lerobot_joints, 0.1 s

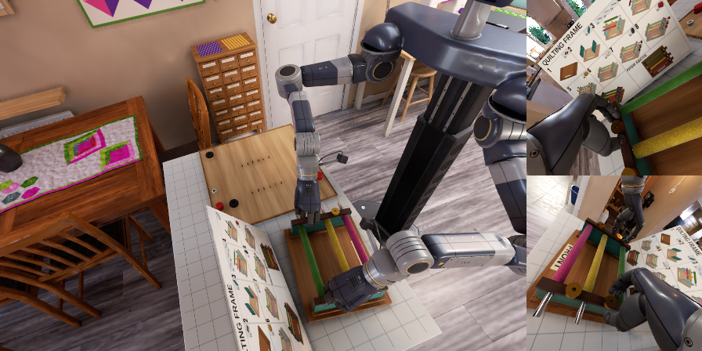R joints 23 83 -95 86 79 -48 7, 516 32 981, 0 0 -100, 54 84 0, 32, tips 15 23 124, 23 70 125, 6 70 125, -9 40 65, -22 39 60. L joints 54 66 -75 84 56 -65 12, 593 264 980, 0 0 -100, -97 23 0, 32, tips 15 -23 124, 24 -70 126, 6 -70 125, -9 -40 66, -21 -39 60. Torso joints 628. Base. Camera 805 379 1715, -25 -60 -76, -87 49 -10
{"right_j1.pos": 23.5, "right_j2.pos": 83.3, "right_j3.pos": -94.9, "right_j4.pos": 85.8, "right_j5.pos": 79.1, "right_j6.pos": -47.9, "right_j7.pos": 7.2, "right_grip.pos": 33, "right_thumb_x.pos": 14.5, "right_thumb_y.pos": 23.3, "right_thumb_z.pos": 124.4, "right_index_x.pos": 23.3, "right_index_y.pos": 70.0, "right_index_z.pos": 125.3, "right_middle_x.pos": 5.8, "right_middle_y.pos": 70.2, "right_middle_z.pos": 125.5, "right_ring_x.pos": -9.5, "right_ring_y.pos": 39.8, "right_ring_z.pos": 65.5, "right_little_x.pos": -21.7, "right_little_y.pos": 39.0, "right_little_z.pos": 59.7, "left_j1.pos": 53.8, "left_j2.pos": 65.8, "left_j3.pos": -74.7, "left_j4.pos": 84.2, "left_j5.pos": 56.4, "left_j6.pos": -65.2, "left_j7.pos": 12.0, "left_grip.pos": 33, "left_thumb_x.pos": 15.5, "left_thumb_y.pos": -23.3, "left_thumb_z.pos": 124.4, "left_index_x.pos": 23.9, "left_index_y.pos": -69.9, "left_index_z.pos": 125.6, "left_middle_x.pos": 6.1, "left_middle_y.pos": -69.9, "left_middle_z.pos": 125.1, "left_ring_x.pos": -9.5, "left_ring_y.pos": -40.3, "left_ring_z.pos": 65.8, "left_little_x.pos": -21.4, "left_little_y.pos": -38.6, "left_little_z.pos": 59.8, "t1.pos": 628.3, "forward.pos": 0.0, "left.pos": 0.0, "turn_left.pos": 0.0}

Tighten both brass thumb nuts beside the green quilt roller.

{"right_j1.pos": 22.3, "right_j2.pos": 79.8, "right_j3.pos": -89.6, "right_j4.pos": 77.6, "right_j5.pos": 95.1, "right_j6.pos": -53.9, "right_j7.pos": -25.9, "right_grip.pos": 33, "right_thumb_x.pos": 14.7, "right_thumb_y.pos": 23.3, "right_thumb_z.pos": 124.4, "right_index_x.pos": 23.3, "right_index_y.pos": 70.1, "right_index_z.pos": 125.3, "right_middle_x.pos": 5.8, "right_middle_y.pos": 70.4, "right_middle_z.pos": 125.5, "right_ring_x.pos": -9.5, "right_ring_y.pos": 39.8, "right_ring_z.pos": 65.3, "right_little_x.pos": -21.6, "right_little_y.pos": 39.1, "right_little_z.pos": 59.8, "left_j1.pos": 50.8, "left_j2.pos": 64.7, "left_j3.pos": -75.1, "left_j4.pos": 87.7, "left_j5.pos": 41.8, "left_j6.pos": -72.3, "left_j7.pos": 36.8, "left_grip.pos": 33, "left_thumb_x.pos": 15.3, "left_thumb_y.pos": -22.3, "left_thumb_z.pos": 124.8, "left_index_x.pos": 23.8, "left_index_y.pos": -70.0, "left_index_z.pos": 125.6, "left_middle_x.pos": 6.0, "left_middle_y.pos": -69.5, "left_middle_z.pos": 125.0, "left_ring_x.pos": -9.5, "left_ring_y.pos": -40.4, "left_ring_z.pos": 65.4, "left_little_x.pos": -21.1, "left_little_y.pos": -38.5, "left_little_z.pos": 59.2, "t1.pos": 628.3, "forward.pos": -0.1, "left.pos": -0.1, "turn_left.pos": 0.0}
